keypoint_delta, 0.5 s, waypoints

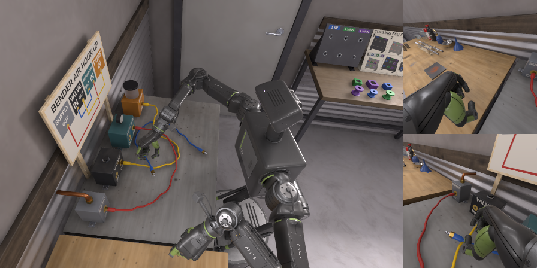R -153 948 626, 7 87 -49, -90 -15 -40, 12, tips 17 28 107, 17 67 107, 6 44 74, -10 41 66, -21 39 59. L 2 859 250, -35 90 26, 60 0 80, 12, tips 17 -27 107, 17 -66 108, 6 -44 74, -10 -40 66, -22 -39 60. Base. Camera 1911, 7 76 64, 100 -9 0

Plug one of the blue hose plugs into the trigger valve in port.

R512532499483497488477486484t500499500i500500500m500500500r500500500l500500500 L500500500502500504496500497t500500500i500500500m500500500r500500500l501500499 B500500500
